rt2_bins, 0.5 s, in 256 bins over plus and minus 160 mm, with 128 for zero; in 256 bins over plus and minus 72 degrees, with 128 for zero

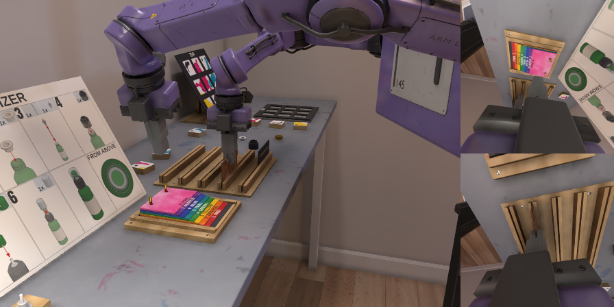R 444 -242 926, 0 1 -100, 91 -42 0, 1. L 594 -35 1028, -13 -27 -96, 91 -42 0, 0. Base. Camera 553 752 1273, -11 -94 -32, -99 11 -1

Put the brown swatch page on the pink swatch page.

0 156 145 165 124 104 129 255 128 128 128 128 128 128 255 128 128 128
